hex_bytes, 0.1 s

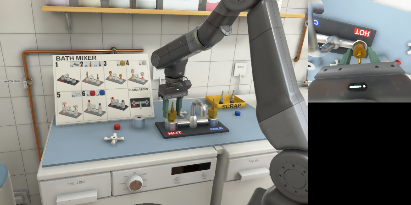R 83 386 895, 0 100 0, -85 0 -53, 50. Base. Camera 471, 1 36 93, 100 -3 0

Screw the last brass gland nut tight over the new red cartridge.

8008008007FE8005668B9800800800
